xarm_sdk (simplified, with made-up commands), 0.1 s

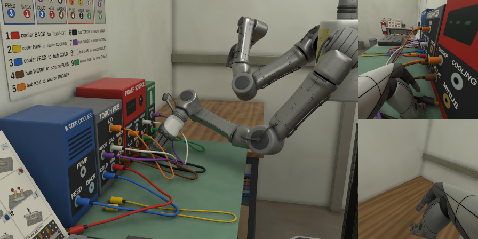R 504 -442 293, 37 21 -91, 43 -90 -3, 18, tips 15 27 134, 16 75 136, 7 47 80, -11 43 71. L 719 233 55, 60 9 -79, 18 -98 3, 17, tips 15 -28 134, 17 -74 135, 7 -47 80, -11 -43 71. Base. Camera 330 1410 507, 23 -94 -27, -97 -23 0
right.set_servo_cartesian([504.2, -442.3, 292.6, -178.1, -25.0, 25.0])
right.set_gripper_position(144)
right.move_thumb(14.8, 27.4, 133.8)
right.move_index(16.4, 75.4, 135.5)
right.move_middle(6.7, 46.9, 80.3)
right.move_ring(-10.5, 43.3, 71.3)
left.set_servo_cartesian([718.8, 233.2, 54.6, 178.1, -37.4, 11.7])
left.set_gripper_position(139)
left.move_thumb(14.8, -27.6, 134.4)
left.move_index(16.6, -74.1, 135.5)
left.move_middle(7.2, -47.4, 79.7)
left.move_ring(-10.6, -43.4, 71.3)
base.move(0.0, 0.0, 0.0)

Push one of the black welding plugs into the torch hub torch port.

right.set_servo_cartesian([504.3, -442.3, 292.6, -178.1, -24.9, 25.0])
right.move_thumb(14.6, 27.5, 133.8)
right.move_index(16.0, 75.5, 135.9)
right.move_middle(6.7, 47.0, 80.0)
right.move_ring(-10.5, 43.3, 71.1)
left.set_servo_cartesian([723.0, 235.1, 50.8, 178.2, -37.4, 11.8])
left.move_thumb(14.5, -27.4, 134.4)
left.move_index(16.0, -74.6, 135.6)
left.move_middle(7.1, -47.3, 79.7)
left.move_ring(-10.6, -43.4, 71.4)
base.move(-0.1, 0.0, 0.0)
